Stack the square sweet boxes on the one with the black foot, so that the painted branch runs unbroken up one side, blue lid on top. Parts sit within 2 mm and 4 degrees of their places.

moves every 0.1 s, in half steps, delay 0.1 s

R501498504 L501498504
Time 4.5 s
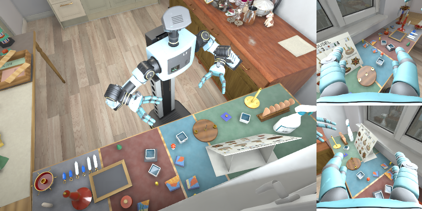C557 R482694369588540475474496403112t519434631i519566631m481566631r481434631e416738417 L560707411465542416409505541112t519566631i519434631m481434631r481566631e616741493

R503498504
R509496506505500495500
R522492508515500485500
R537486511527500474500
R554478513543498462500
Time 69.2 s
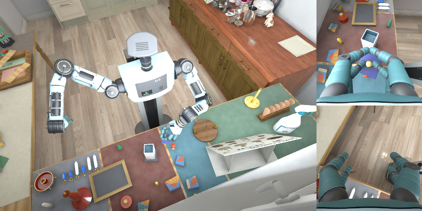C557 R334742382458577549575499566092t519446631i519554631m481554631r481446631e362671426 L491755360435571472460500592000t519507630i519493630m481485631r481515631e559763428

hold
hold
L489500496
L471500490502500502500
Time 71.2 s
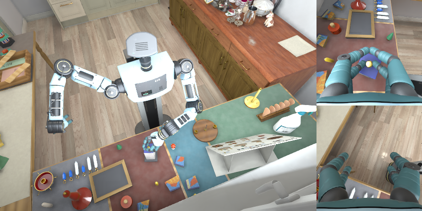C557 R334742382459577549575499566092t519446631i519554631m481554631r481446631e362671426 L464763348431569476462494592000t519507630i519493630m481485631r481515631e542762416

L499508506
L499504506
L501502504498500498500
L501500504
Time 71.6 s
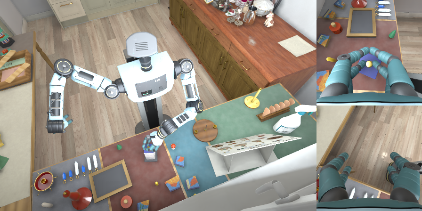C557 R334742382458577549575499566092t519446631i519554631m481554631r481446631e362671426 L464765349434570473462499593000t519507630i519493630m481485631r481515631e543762416

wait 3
L502498502
L504498501
hold
hold
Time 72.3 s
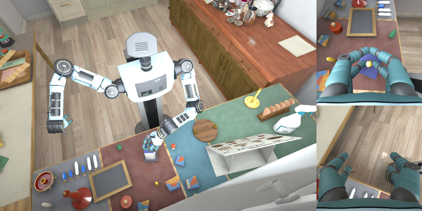C557 R334742382458577549575499566092t519446631i519554631m481554631r481446631e362671426 L464765349434570473462500593000t519507630i519493630m481485631r481515631e543762417

hold
Lm500505498r500495498
Lt500505500i500496500m500500499r500500499
Lt500517501i500483501m500490500r500510500
Lt500524501i500475501m500483500r500517500
Lt500521500i500477501m500483500r500517500
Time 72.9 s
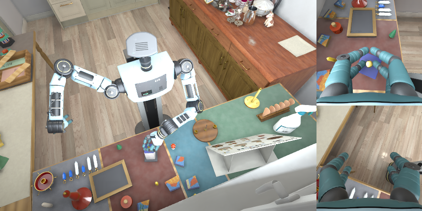C557 R334742382458577549575499566092t519446631i519554631m481554631r481446631e362671426 L465765349434570473462500593007t519512631i519490630m481483631r481517631e543762417

Lt500512500m500489500r500511500
hold
hold
hold
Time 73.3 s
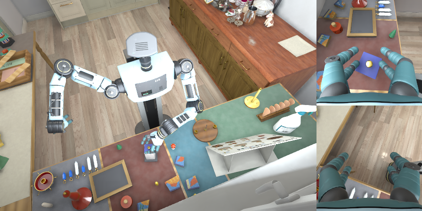C557 R334742382458577549575499566092t519446631i519554631m481554631r481446631e362671426 L465765349434570473462500593048t519533631i519468631m481468631r481532631e543762417

hold
L503488505t500512500i500488500m500488500r500512500
L508474511t500520500i500480500m500479500r500521500
L515458525500502500500m500481500r500519500
L524452546498506502500e516500507
